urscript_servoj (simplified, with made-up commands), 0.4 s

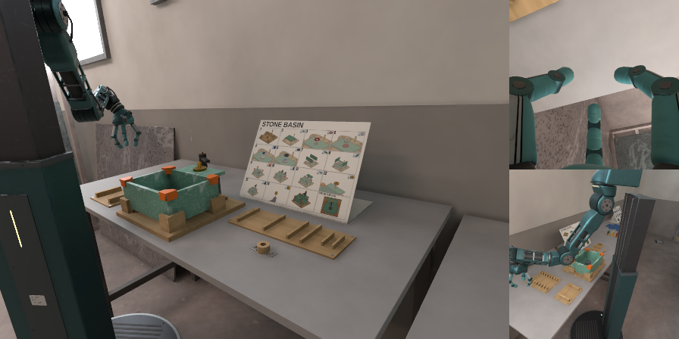R joints -20 30 80 -43 -113 -93, 520 87 173, 0 0 -100, -13 99 -1, 56, tips 0 -36 152, 31 18 153, -31 18 153. Torso joints 795. Base. Camera -769 -708 383, 95 15 -26, 13 -99 -7
servoj([-0.3512, 0.5177, 1.3884, -0.7523, -1.9635, -1.6282])
rq_move(158)
set_thumb([0.000, -0.036, 0.152])
set_index([0.031, 0.018, 0.153])
set_middle([-0.031, 0.018, 0.153])
set_torso([0.795])
set_base([0.000, 0.000, 0.0000])

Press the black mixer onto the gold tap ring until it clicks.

servoj([-0.3486, 0.5125, 1.4012, -0.7533, -1.9662, -1.6345])
set_thumb([0.000, -0.037, 0.153])
set_index([0.032, 0.018, 0.153])
set_middle([-0.031, 0.019, 0.153])
set_base([0.032, -0.004, -0.2334])
